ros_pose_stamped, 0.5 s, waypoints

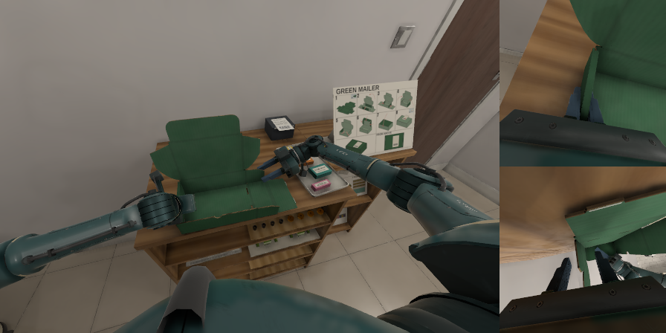R 541 -186 49, 1 90 -43, -100 1 0, 45. L 490 102 29, 63 -2 -77, -1 -100 2, 10. Base. Head -15 42. Camera 109 -22 497, 72 -19 -67, -26 -97 0
right_pose: {position: {x: 0.5405, y: -0.1863, z: 0.0489}, orientation: {x: -0.594, y: 0.600, z: 0.377, w: 0.380}}
right_gripper: {position: 0.0452}
left_pose: {position: {x: 0.4901, y: 0.1025, z: 0.0294}, orientation: {x: 0.942, y: -0.004, z: 0.336, w: 0.010}}
left_gripper: {position: 0.0097}
base: {forward: 0.0000, left: 0.0000, turn_left: 0.000}
head: {pan: -0.261, tilt: 0.734}

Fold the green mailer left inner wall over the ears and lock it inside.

right_pose: {position: {x: 0.5338, y: -0.1853, z: 0.0466}, orientation: {x: -0.596, y: 0.601, z: 0.375, w: 0.378}}
left_pose: {position: {x: 0.4899, y: 0.1023, z: 0.0264}, orientation: {x: 0.941, y: -0.006, z: 0.337, w: 0.011}}
left_gripper: {position: 0.0077}
base: {forward: 0.0000, left: 0.0001, turn_left: 0.000}
